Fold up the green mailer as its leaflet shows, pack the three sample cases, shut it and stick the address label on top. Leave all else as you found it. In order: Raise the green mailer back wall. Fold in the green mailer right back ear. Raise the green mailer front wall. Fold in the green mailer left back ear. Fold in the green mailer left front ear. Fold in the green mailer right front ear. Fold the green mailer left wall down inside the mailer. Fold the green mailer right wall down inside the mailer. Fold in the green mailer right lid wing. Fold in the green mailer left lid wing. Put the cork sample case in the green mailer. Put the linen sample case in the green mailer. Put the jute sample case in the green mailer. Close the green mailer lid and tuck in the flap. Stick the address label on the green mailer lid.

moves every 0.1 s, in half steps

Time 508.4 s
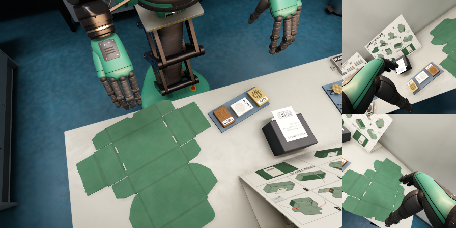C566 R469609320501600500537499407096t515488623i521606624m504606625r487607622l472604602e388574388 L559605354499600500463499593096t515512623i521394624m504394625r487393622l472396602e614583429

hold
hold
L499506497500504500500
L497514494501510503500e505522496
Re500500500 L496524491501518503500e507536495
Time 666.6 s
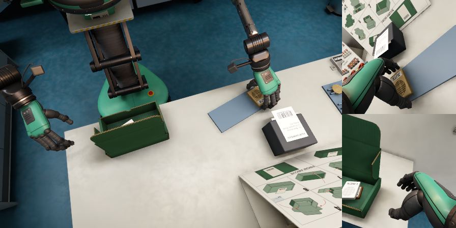C566 R414648300543590497523486404063t515508624i521586625m504585626r487586621l472589609e315618369 L578674343511599506451500587088t515505625i521402626m504401626r487402621l472401605e542617443

L500500500
Lt500498500i500502500m500502500r500503500l500502501
Lt500492500i500508500m500508500r500509500l500507503
Lt500489500i500511500m500511500r500512500l500510504
Lt500490500i500510500m500511500r500506500l500509503
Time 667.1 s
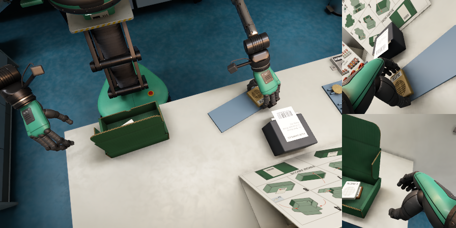C566 R414648300543590497523486404063t515508624i521586625m504585626r487586621l472589609e315618369 L578674343511599506451500587073t515498625i521410626m504409626r487410621l472408608e542617443

Lt500497500i500501500m500500499r500503500l500503501
Lt500491500i500502500m500499499
Lt500485501i500505501m500500499r500502500
Lm500502500
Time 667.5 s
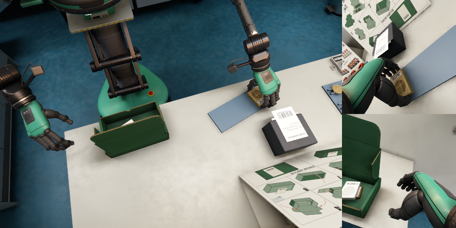C566 R414648300543590497523486404063t515508624i521586625m504585626r487586621l472589609e315618369 L578674343511599506451500587071t516495625i521410626m504410625r487411621l472411609e542617443

Lt500486500i500509500m500505500l500503500
Lm500506500
hold
Lm500504500
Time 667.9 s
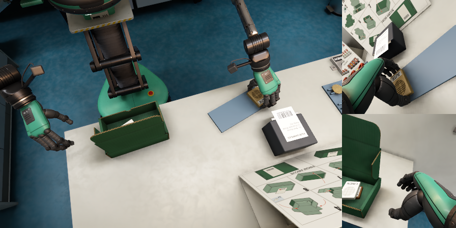C566 R414648300543590497523486404063t515508624i521586625m504585626r487586621l472589609e315618369 L578674343511599506451500587070t516495625i521411626m504411625r487412621l473414609e542617443

hold
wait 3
L500496500
L500482500
L499466502
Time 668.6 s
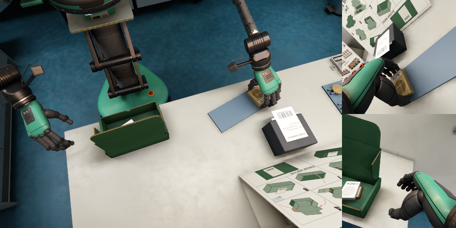C566 R414648300543590497523486404063t515508624i521586625m504585626r487586621l472589609e315618369 L579672342511599506451500587070t516495625i521411625m504410625r487412621l473414609e542617443

L499458502
L499460502
L500474500
Lt499485499r501503500
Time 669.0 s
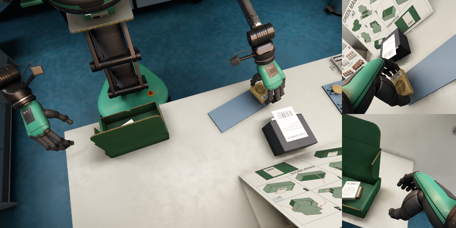C566 R414647300543590497523486404063t515508624i521586625m504585626r487586621l472589609e315618369 L578665343511599506451500587070t516495625i521411625m504410625r487412621l473414609e542615444

hold
hold
L496456503
L487418502500502500500e505474503
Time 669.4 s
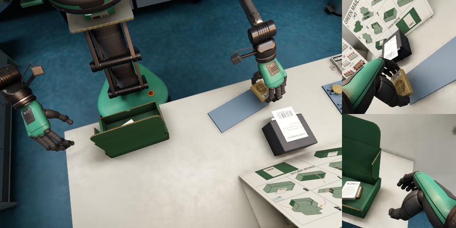C566 R414648300543590497523486404063t515508624i521586625m504585626r487586621l472589609e315618369 L578659343511599506451500587070t515495624i521411625m504410625r488413621l473414609e543614444

L461420502500512500500e506472510
L431454502502522501500
L409480501500530500500
L395492501500536500500
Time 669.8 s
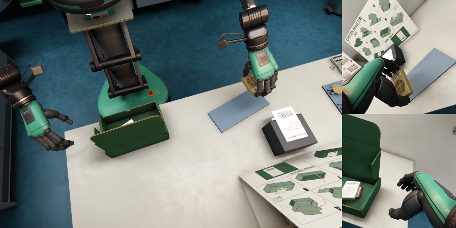C566 R414648300543590497523486404063t515508624i521586625m504585626r487586621l472589609e315618369 L565651343512599504463500593070t515495624i521411625m504410625r488413621l472414609e544610448

L390498502502538501500
L388498501502536501500
L386498500499536502500
L388500501499536502500t501486500i499509500r499502500
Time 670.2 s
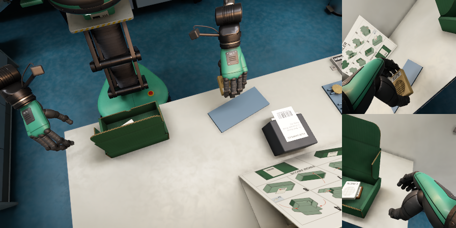C566 R414648300543590497523486404063t515508624i521586625m504585626r487586621l472589609e315618369 L539650343513599501493500600070t515495624i521411625m504410625r488413621l472414609e544609451

L390500502502536501500
L388498501502536501500
L388498501499538502500
L389498499499536502500e497512476
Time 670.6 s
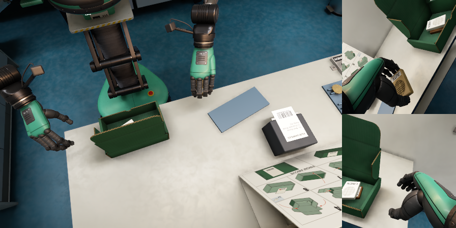C566 R414648300543590497523486404063t515508624i521586625m504585626r487586621l472589609e315618369 L518650344513599498516500599070t515495624i521411625m504410625r487413621l472414609e543611448

L390498498500536500500e497512464
L391498496502536501500
L392500490502534501500
L395500480500532500500
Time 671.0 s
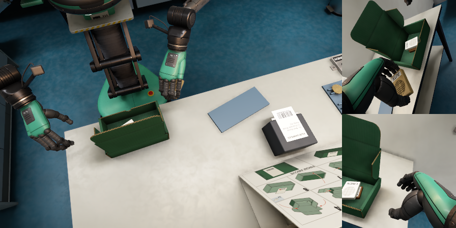C566 R414647300543590497523486404063t515508624i521586625m504585626r487586621l472589609e315618369 L495650343511599495541500591070t515495624i521411625m504410625r487413621l472414609e542615439

L399502468500530500500
L401502460500528500500
L402502454499526502500
L404502451499526502500
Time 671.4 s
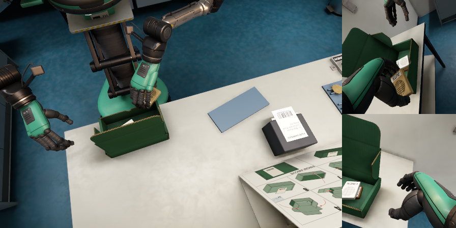C566 R414647300543590497523486404063t515508624i521586625m504585626r487586621l472589609e315618369 L474650335510599493559500581070t515495624i521411625m504410625r487413621l472414609e534622421

L413504442500528500500
L427508433500528500500e444504422
L450516423499530502500e446500432
L471528419499532502500
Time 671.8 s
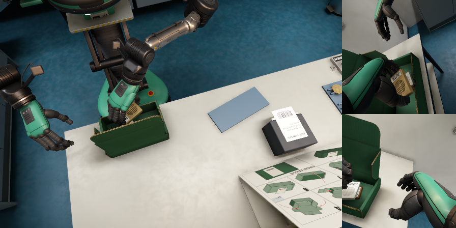C566 R414647300543590497522486404063t515508624i521586625m504585626r487586621l472589609e315618369 L457653319508599491577499564070t515495624i521411625m504410625r487413621l472414609e522623404

L488554437497522501500
L498568461
L504562484
L505540496500498500500t499489500i500506500
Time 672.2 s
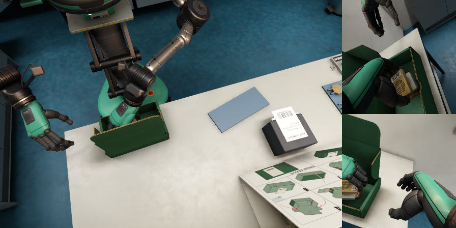C566 R414648300543590497523486404063t515508624i521586625m504585626r487586621l472589609e315618369 L456665311507599490581500559070t515495624i521411625m504410625r487413621l472414609e515627399

L502518501t500496500i500502500m500501500r500501500
L502506501t500501500i500499500m500499500r500499500
Lt500501500i500499500m500498500r500498500l500498500
Lt500501500i500498500m500498500r500498500l500499500
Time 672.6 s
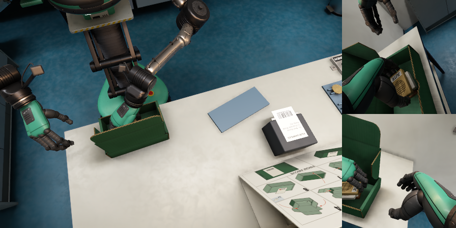C566 R414648300543590497523486404063t515508624i521586625m504585626r487586621l472589609e315618369 L456667311507599490581500559073t515498624i521409625m504409625r487411621l472412609e515628400

Lt500502500i500498500m500497500r500498500l500498500
Lt500506500i500495500m500495500r500493500l500493498
Lt500505500r500492500l500491497
Lr501495500
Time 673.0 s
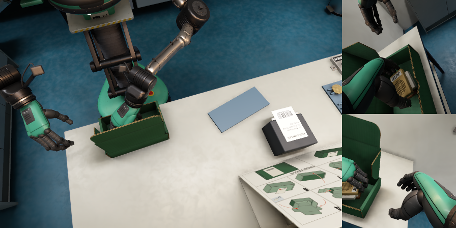C566 R414648300543590497523486404063t515508624i521586625m504585626r487586621l472589609e315618369 L456667311507599490581500559084t515503624i521404625m504404625r487404621l472405607e515628400

hold
hold
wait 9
L499472502
L500444504
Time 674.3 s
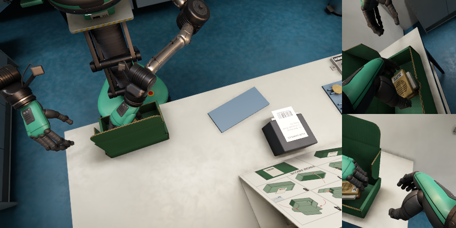C566 R414648300543590497523486404063t515508624i521586625m504585626r487586621l472589609e315618369 L456663312507599490581500559084t515503624i521404625m504404625r488403621l472403606e515628400

L500430513499496502500
L498432524499490502500
L498448529500480504500
L497464528500470509500e525488518
